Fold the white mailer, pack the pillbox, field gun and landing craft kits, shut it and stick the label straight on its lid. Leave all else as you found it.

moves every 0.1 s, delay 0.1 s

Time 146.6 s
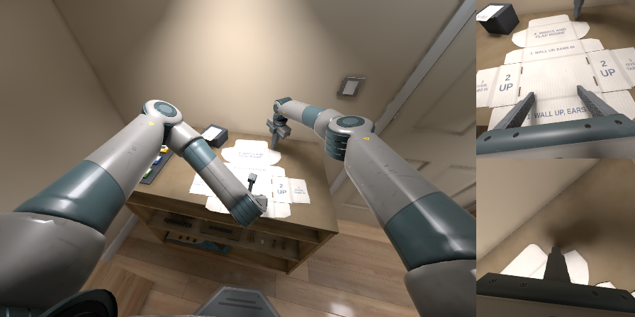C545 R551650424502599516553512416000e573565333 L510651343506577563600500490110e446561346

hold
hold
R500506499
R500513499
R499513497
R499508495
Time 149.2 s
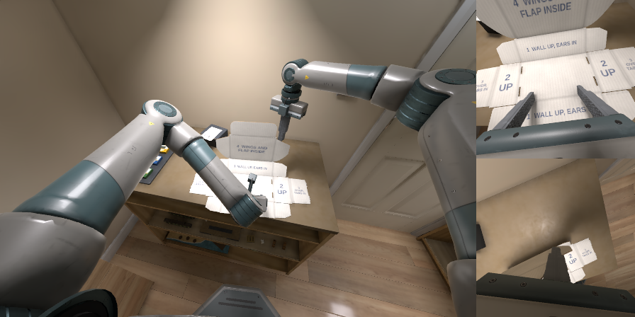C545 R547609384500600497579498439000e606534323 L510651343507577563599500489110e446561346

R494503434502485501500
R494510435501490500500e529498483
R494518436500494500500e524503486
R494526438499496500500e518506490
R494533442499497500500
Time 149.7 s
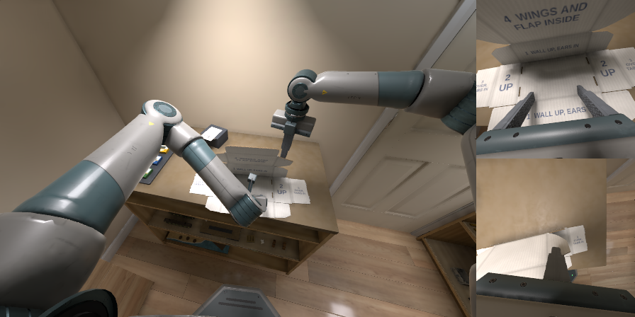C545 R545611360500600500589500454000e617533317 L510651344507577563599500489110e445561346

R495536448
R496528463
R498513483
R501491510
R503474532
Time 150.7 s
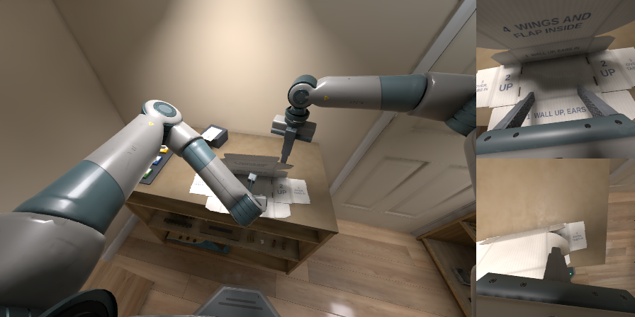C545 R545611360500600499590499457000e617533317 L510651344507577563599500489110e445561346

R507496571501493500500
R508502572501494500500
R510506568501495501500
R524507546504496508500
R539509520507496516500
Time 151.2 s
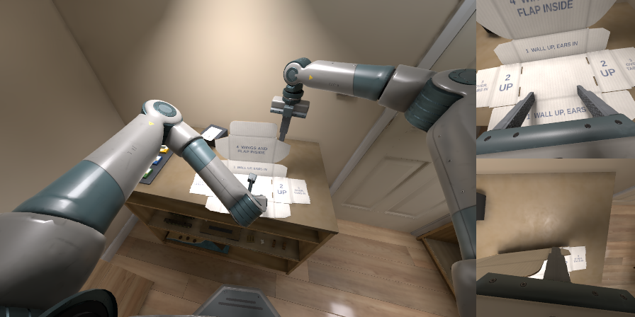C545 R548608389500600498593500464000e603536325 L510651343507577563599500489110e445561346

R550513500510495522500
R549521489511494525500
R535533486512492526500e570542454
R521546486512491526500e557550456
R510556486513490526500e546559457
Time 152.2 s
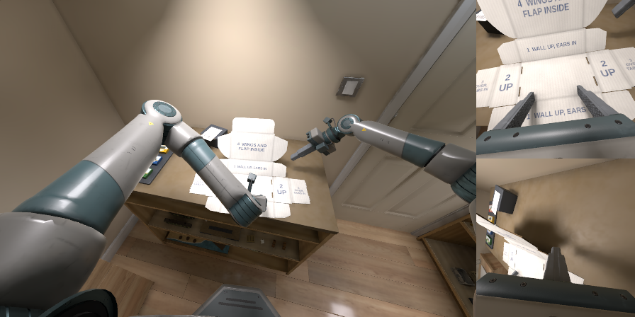C545 R564641386438577518577563495000e639576297 L510651344507577563599500489110e445561346

R467520499
hold
R493503500
hold
hold
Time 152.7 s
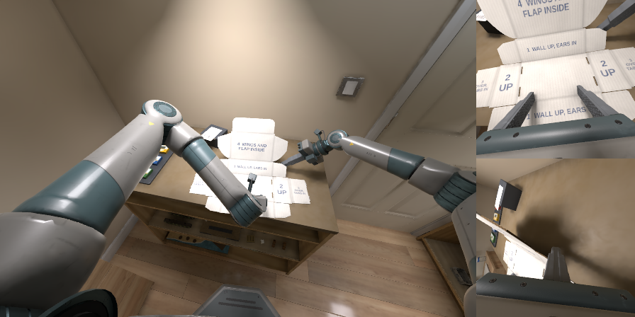C545 R555647386435574519575567497000e637580298 L510651344507577563599500490110e445561346

hold
hold
R499500500
hold
R499500501
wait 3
R498502485
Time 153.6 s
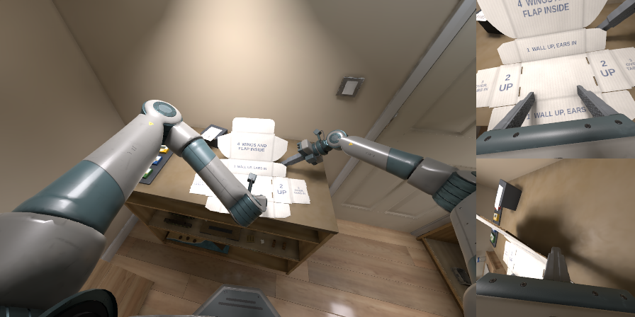C545 R555648386435574519575567497000e636580299 L510651344507577563599500489110e445561346

R497502470501500500500e517496482
R496500459503501501500e526494471
R494494456506502501500
R487489460510503501500
R479484467512504500500
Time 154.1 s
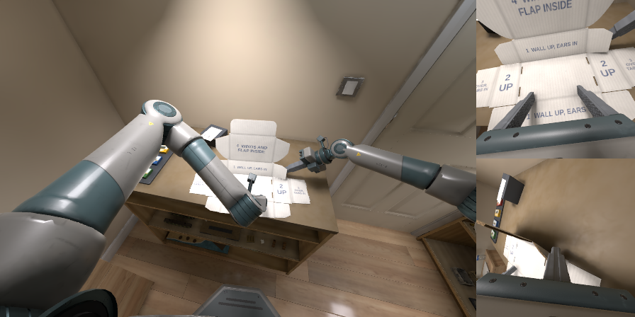C545 R554647374435573524574567499000e643579291 L510651344507577563599500489110e445561346

R471484475510504493500
R467486483506504486500
R464489495502504480500
R464494507500505477500
R465500517499504479500
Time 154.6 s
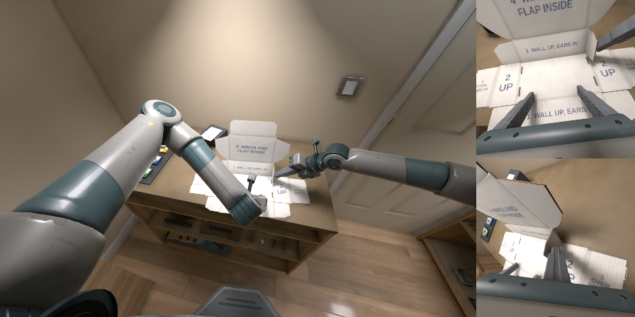C545 R542642366449579534584554501000e645572291 L510651344507577563599500489110e445561347

R468505523499503483500
R483503513499502492500
R500496498500500501500
R515489485501499507500
R522486477501499510500 L500510499497500500470
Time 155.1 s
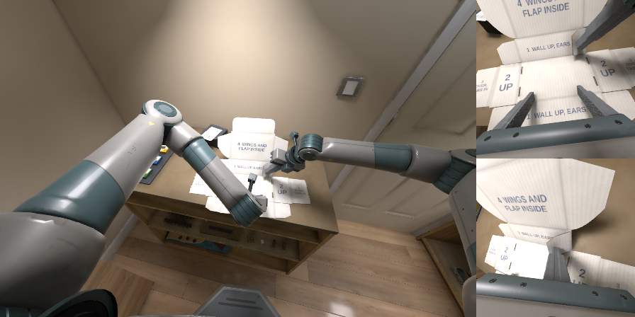C545 R535642369462586535591541498000e632570306 L510651343507577563599500490110e446561346

R524492468493502503500 L499505501495500498500
R525499459484505494500 L497499503493501497460
R524503451477507487500e500478504 L494493507491502495469
R523505447475509484500e494478510 L494486508490503493465
R517504444477511486500e493482510 L495483509488504491500
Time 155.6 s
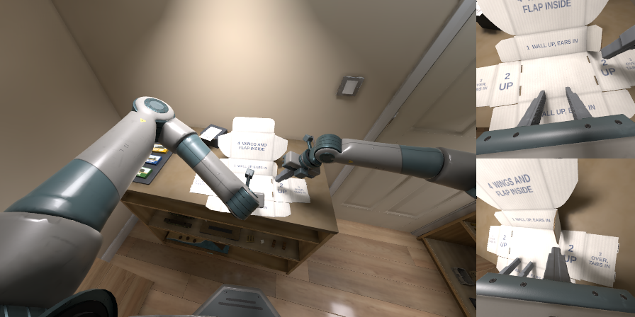C545 R544640355466591523592538487000e640566297 L509651344509581557599497488038e440559346

R511503443481513488500e494490508 L497484510486504489487
R504503442485515491500e493496507 L499488515483505487500
R497503444488517493500e493500507 L500491520480506485492
R491503448491517493500e490501511 L500495524477507483500
R485503453492516494500e484502516 L501496526475507481491
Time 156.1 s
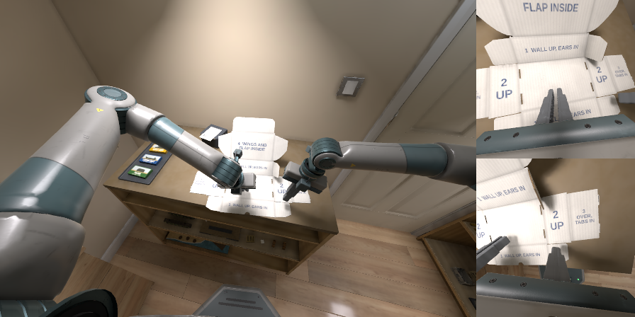C545 R547642332482598506590519461000e639562300 L508646350526589537596478485010e418551344

R478504462494514494500e475505524 L502496527475507480500e456499487
R472504470495513494500 L502496527477506480500
R465504477497511493500 L503501524479505482500e473536490
R459504481497511492500 L503510520483505484500e481547492
R455506484498510492500 L502518512487504488500
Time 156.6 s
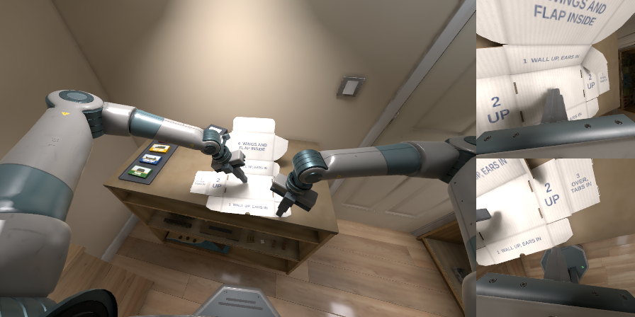C545 R537644318491600501582508443000e629563309 L509646361550587503586451489000e401551338

R455508486498509493500 L500519506
R461512490499507495500 L500518500497501496500
R469517495 L501516498
R479517499500502499500 L501514498
R489513500
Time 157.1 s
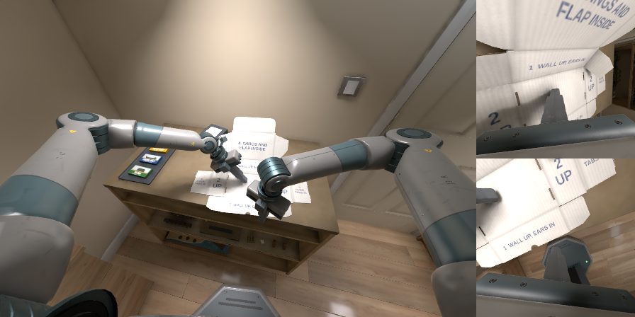C545 R521649315500600500576500435000e605569324 L510652364558581494581442491000e398565337

hold
hold
hold
hold
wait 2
R501499500
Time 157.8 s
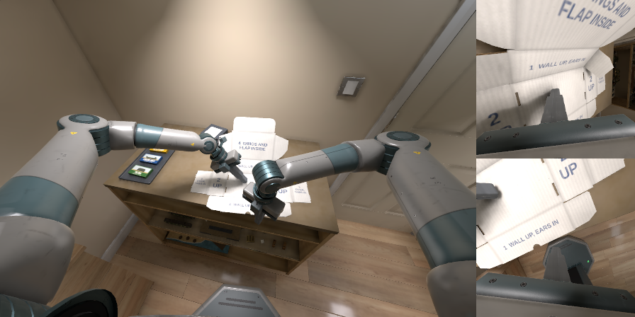C545 R520650315500600500576500435000e603571325 L510652364558581494581441491000e398566337

R502499500
hold
hold
R501499500
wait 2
R502506502
R503512504500501499500
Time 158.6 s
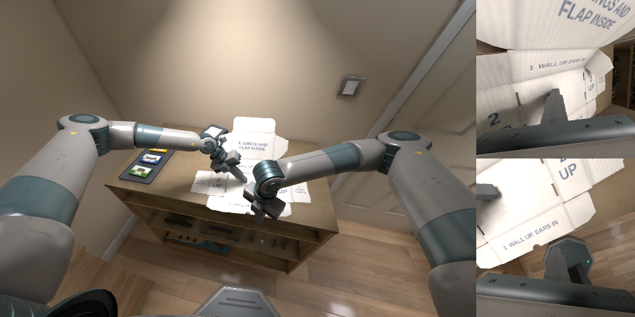C545 R520650315500600500576500435000e604571325 L510652364558581494581441491000e398566337

R504512505
R503507506
R502502508
R502501510
R502500508
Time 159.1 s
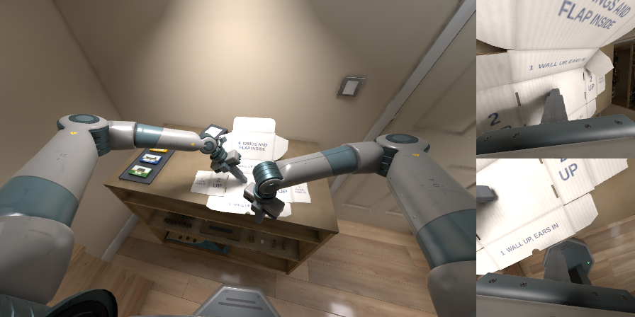C545 R521654317501600500575499434000e604572324 L510652364558581494581441491000e398566337

R502498505
R502490505
R501481506e502484502
R501471511e502476503 L501511497
R501466516
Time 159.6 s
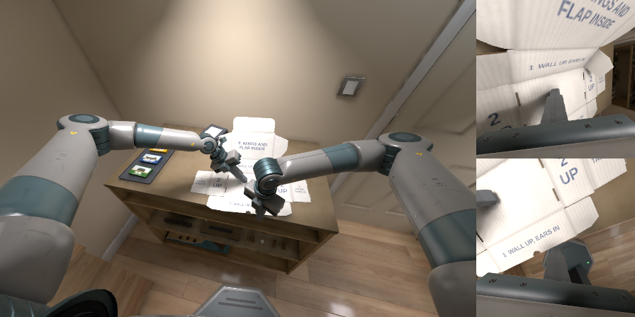C545 R521651319501600499575499434000e604571324 L510652364558581495581441492000e398565337

R502465523502497500500
R503468529502493501500
R503475532502484501500
R503482533502475501500
R502489534504468500500
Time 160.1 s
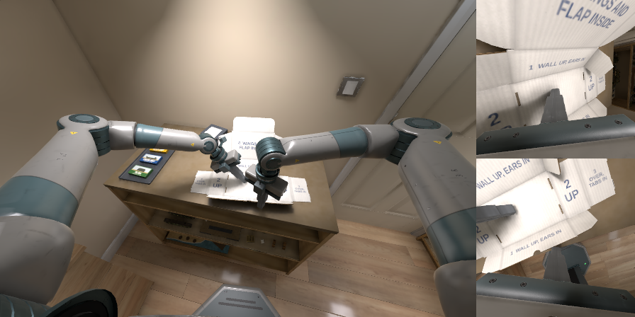C545 R522638328501600499582499442000e606559325 L510652365558581495581441491000e398565337

R502495537506466499500
R503502538510467498500
R503508540514470497500
R503515538517479496500
R503520535517488497500
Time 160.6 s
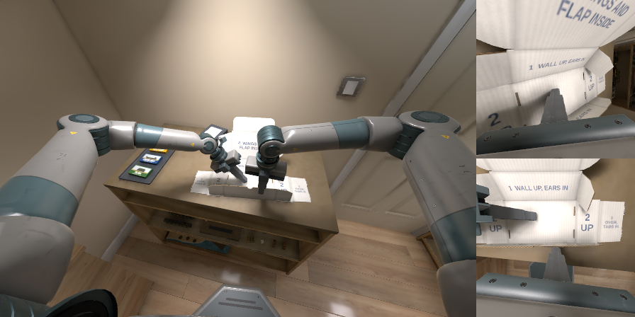C545 R524637341501600508598501479000e606557325 L510652364558581495581441492000e398565337

R503516524513495498500
R502508510
R500492488500500500500e501492500
R497480467495500500500
R495479449492500501500
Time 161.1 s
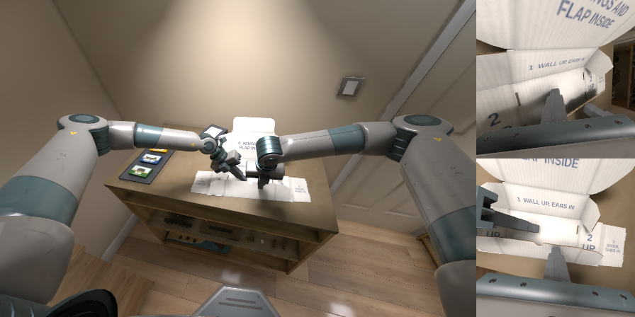C545 R524641347502597522599500490000e605558325 L510653364558581495581441492000e398566337

R497487440492500502500
R513498447496500505500
R532508460500500508500
R549515475502499512500
R557520487503499514500
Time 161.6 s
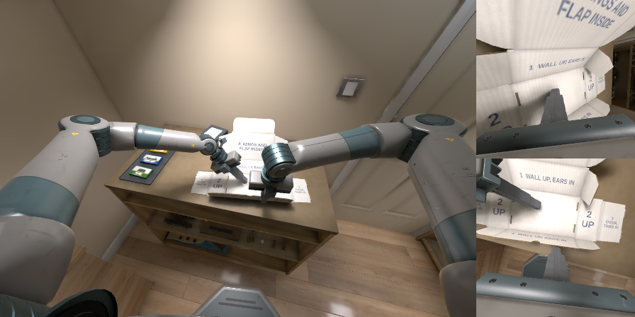C545 R527638329498599517599504490000e612559322 L510653364559581495580441492000e399566337

R560524499502499513500
R556525507501499510500e568511435
R541518508
R522510505
hold
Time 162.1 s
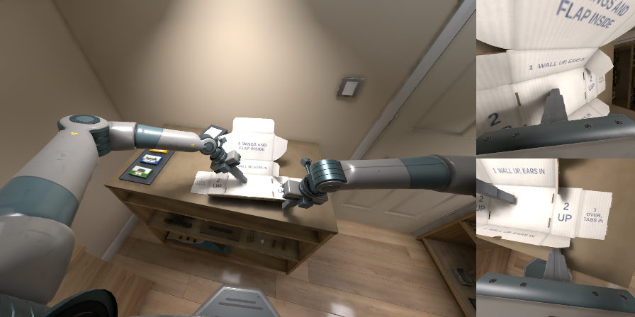C545 R548647328482596519598520491000e641565297 L509653364558581495581442491000e397566337

hold
hold
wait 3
R499500500
hold
hold
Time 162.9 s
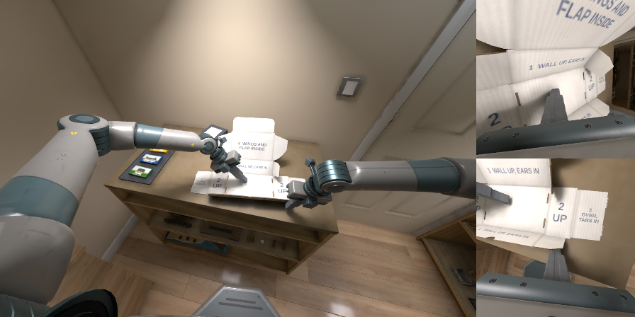C545 R550648329482596519598520492000e643565296 L509653364558581495581441491000e398566337

hold
R503500513499499502500
R504499526498498504500
R501494536497498506500
R494488538495499507500
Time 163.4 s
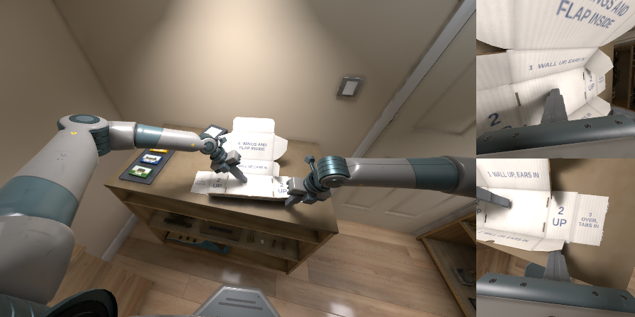C545 R551647335478596517597523493000e643564295 L509653364558581495581441491000e398566337

R483484535494499507500
R472483529494499507500
R463487518494499506500e475497527
R459493506494499504500e471499529
R458500494495499502500e472502527
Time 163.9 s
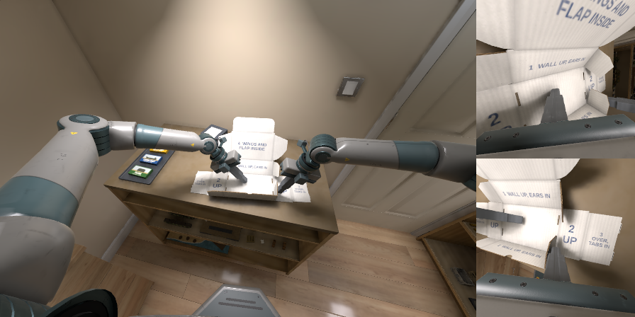C545 R542643345470595508595530492000e638562301 L509653364558581495581442491000e398566337

R464504488496499501500
R489499498499500500500
R518491514503501499500
R542490529504501497500
R554495533504501495500
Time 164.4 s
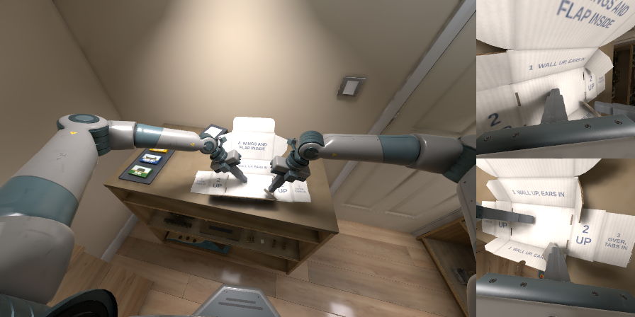C545 R536641345470595506595530491000e632561308 L510652364558581495580441491000e398565337

R560502528501500491500
R563506519499500489500e514490487
R565507508497500486500e512488488
R567507500496500485500e513488487
R567508494495500485500
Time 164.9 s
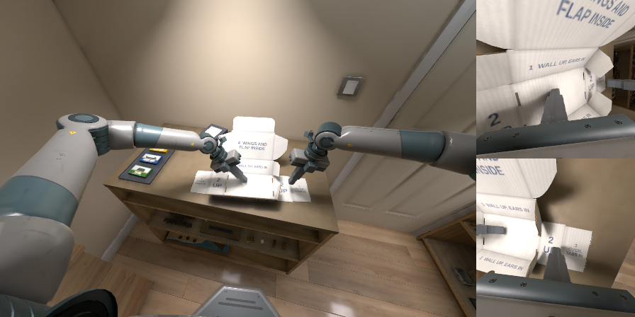C545 R563643354485599506598515491000e639557300 L510653364558581495581441491000e398566337

R564511492495500485500
R552517494496500489500
R538523496497500493500
R522521497
hold
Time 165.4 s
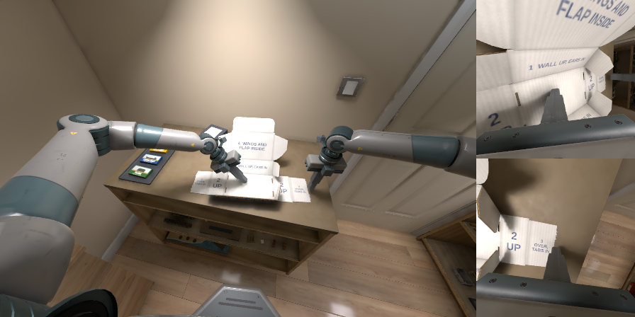C545 R582649352498600501600502491000e643557296 L509652364558581495581442491000e398566337

R503504499500500499500
hold
hold
hold
R500506501
R499512501500500499500
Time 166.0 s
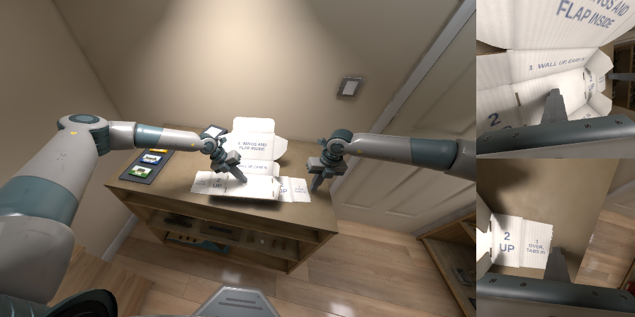C545 R584651352499600500600501491000e643558296 L509652364558581495581441491000e398566337

R497512501
R495507501
R492502501
R491501501
R493500501
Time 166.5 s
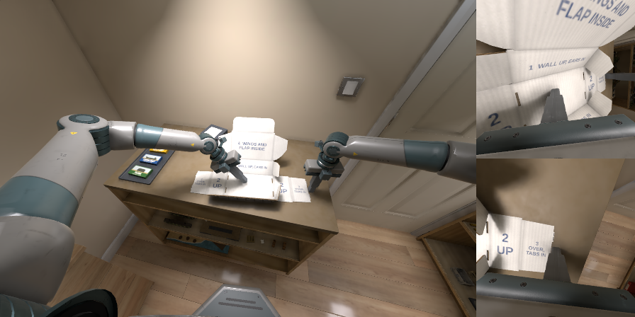C545 R582654352500600500600500491000e641560298 L509652364558581495581442491000e398566337

R494499501
R494495501500500503500
R493489501500500505500
R491482501501500509500
R488477501501500512500
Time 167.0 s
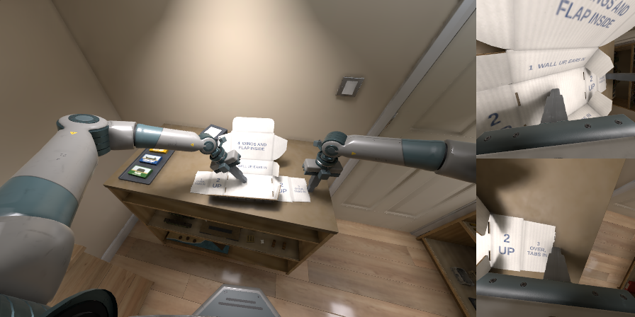C545 R581653352500600500600500490000e641560298 L509653364558581495581442491000e397565337

R485475501502500517500e514494483
R482476501502500521500e517499478
R481483502502500525500
R480491502502500526500
R479497502502500526500
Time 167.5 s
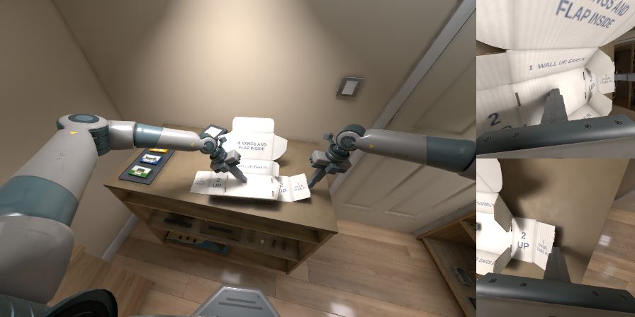C545 R578644353479598502597521490000e647558290 L509652364558581495581442491000e397565337

R478496502503500525500
R476482503503500520500
R472468503502500514500
R464460503501500506500
R457459504500500501500e486482524
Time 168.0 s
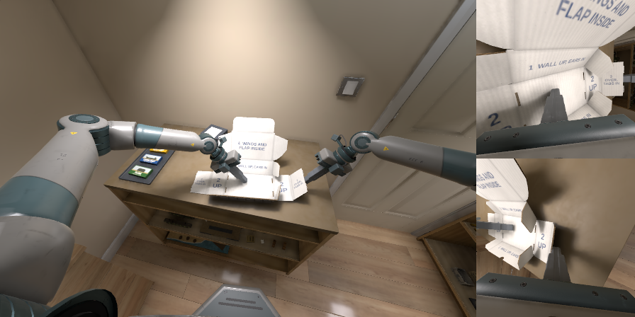C545 R568638354449586505586551492000e651563284 L509652364558581495581442491000e397566337

R451464504500500496500
R447471505499500492500
R444480505499500488500
R442488505499500486500
R443498505499500486500e445479555
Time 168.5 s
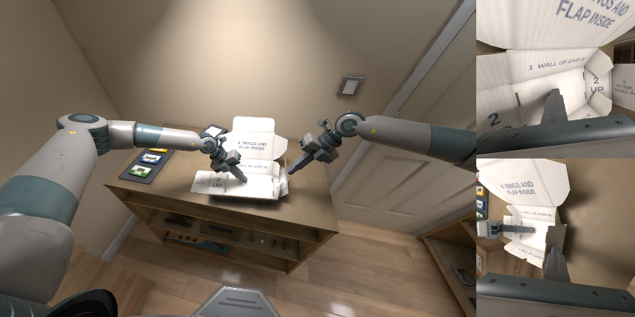C545 R550625356455589504589546491000e643555296 L509652364558581495581442491000e398565337

R451503504499500488500
R481501501499500495500
R514494498500500503500
R541493495501500509500
R552496494502500512500
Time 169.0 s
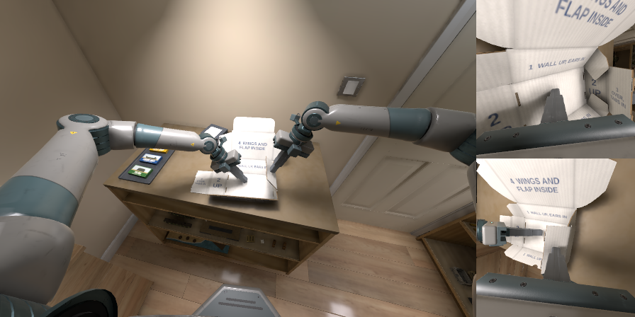C545 R538624356465594503593535491000e635550305 L510652364559581495580441491000e398565336

R554503495501500513500
R552509496501500512500e539519453
R551517496501500511500e532520457
R549521495501500510500e527518460
R550521494500502505500
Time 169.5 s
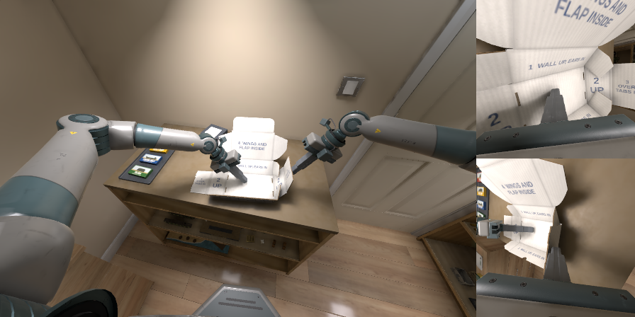C545 R557626355451587505587549492000e647557290 L509652364558581495581442491000e398565337

R548514494498505499500 L499508496
R538493494494510492500 L493491497
R521472494490517486512 L485473497
R494461495487524485500 L473460496501500503500
R469463496485530486512 L462455494503499505500e472462488
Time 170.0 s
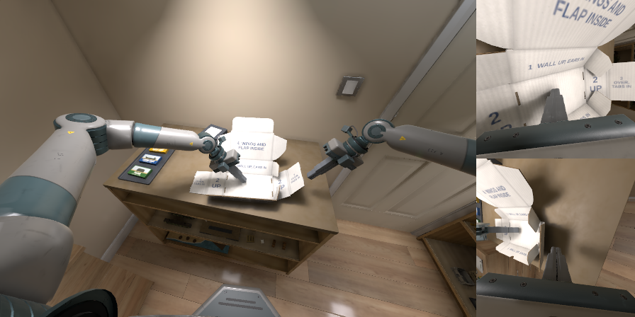C545 R574628352453588505586547481012e653557279 L507650363557582494581442492000e395564335

R451473497485534490500 L450464492505499508500e467461483
R444483500484536493511 L442474490506498510500e465463479
R445494502484538497500e466484543 L437482489507498511500
R446502502485540501512e467489538 L436484488507498512500
R448506502485541503500e471495532 L438486486507498512500
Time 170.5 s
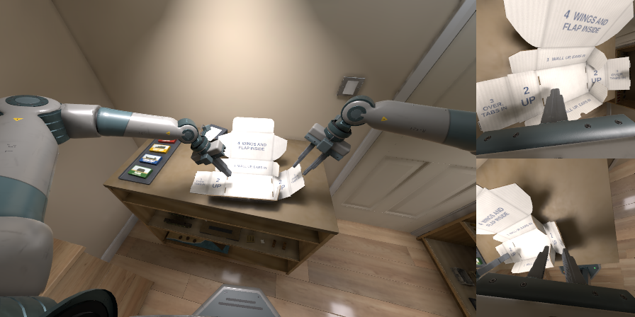C545 R558618352468595502572526436035e644547294 L488636361549587501587451490000e382549328

R450509501486541504509 L442490481506498512500
R451512502486539505500 L451497471506498512500
R452517503487537505504 L462505461505498511500
R455526503489532504500 L473513450504498510500
R458535502491527503500 L482518444503499509500
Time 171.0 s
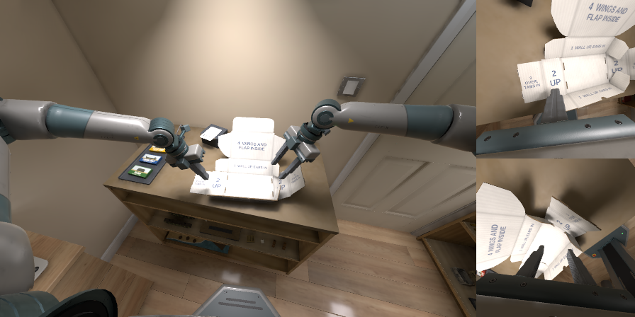C545 R537622353465594502525511404060e632546306 L466633352534593511594467489000e368542316

R461545502493521502500 L490521444502499509500
R465553502494517502500e469527523 L501523450502499508500e510513513
R473557501496512501500 L520525465e531516529
R481557501498508501500 L536527480
R490548500 L534520492
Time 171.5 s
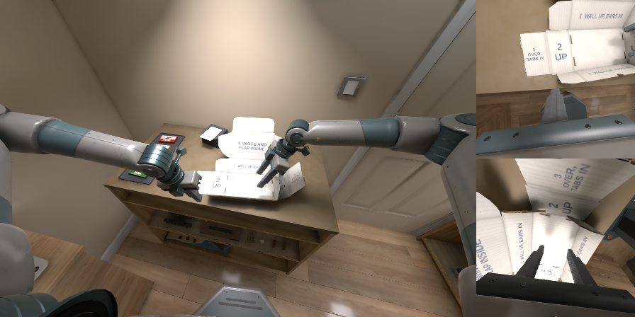C545 R522640355463593503494501400060e621555316 L463642332523596515597478489000e369546318

R496537499
R499521499
R499510498500500500500
L500500499
hold
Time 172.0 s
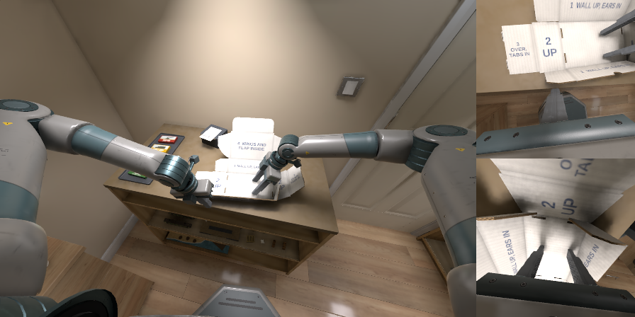C545 R519652356462593504491500400059e617562318 L471647330522596515597479490000e378551326

hold
hold
L500501514500501500500
L501502528
L501500539498501499500
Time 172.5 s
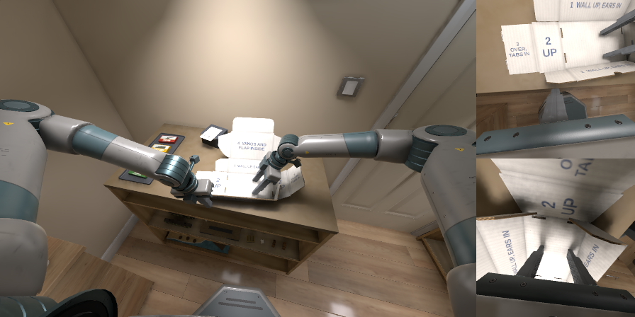C545 R519652356463593504491500400059e617562319 L471648333522596515597479489000e378550326

L503497542496501497500
L508491540495501496500e505488503
L515488537494501495500e511487507
L525486530494501494500
L533486522493501494500
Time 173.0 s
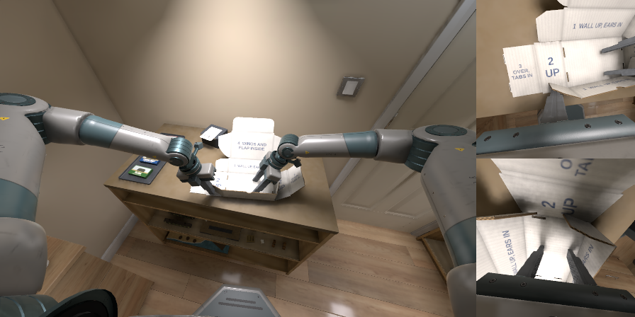C545 R519652356463593504491500400059e617562319 L474646347526596509596475489000e380547327

L539489509493501496500
L541493498494501498500
L539500485494501499500e535501519
L532503480e529501515
L509499496499500499500e508499504
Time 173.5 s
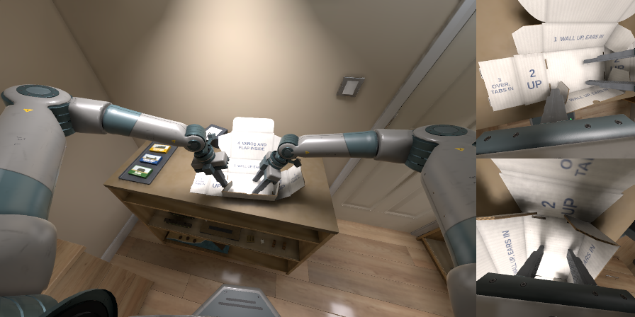C545 R519652356463593503491500400059e617562319 L488643350531595500595470490000e391546334

L486492519502500498500
L468494540503499495500
L462500548503499491500
L460505549502499487500
L459505547502500484500
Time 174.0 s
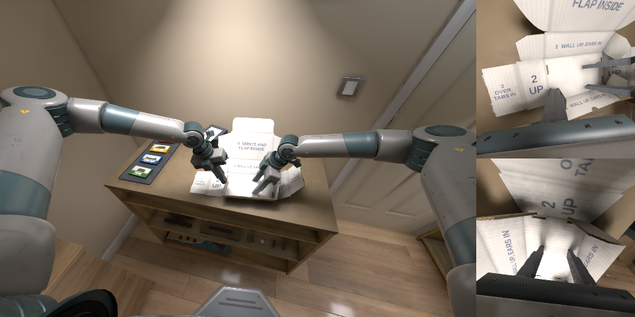C545 R519652356463593504491500400059e617563319 L485642357535594501593465490000e386547331

L458501543503500481500
L458498541504499479500
L466498545504499481500
L477500551504499484500
L492504557503500488500e514529508
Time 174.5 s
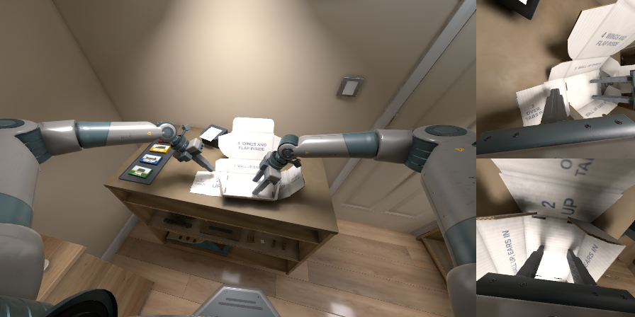C545 R519652356463593504491500400059e617562319 L469643376557582503582443489000e370560319

L505508557502500491500e529526520
L524512543
L537514521501499497500
L534512494
L520508473502499500500
